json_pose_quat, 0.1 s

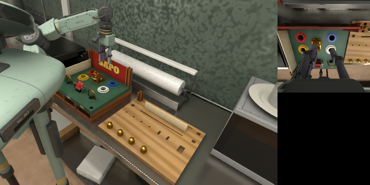R 621 -179 238, -1 0 -100, -47 -88 0, 40. Base. Camera -261 -468 704, 80 7 -59, 17 -98 11
{"arm": {"position": [0.621, -0.179, 0.238], "rotation": [0.000, 0.971, -0.240, -0.003], "gripper": 0.040}, "base": [0.000, 0.000, 0.000]}

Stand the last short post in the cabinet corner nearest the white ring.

{"arm": {"position": [0.613, -0.232, 0.244], "rotation": [0.003, 0.971, -0.240, -0.001]}}
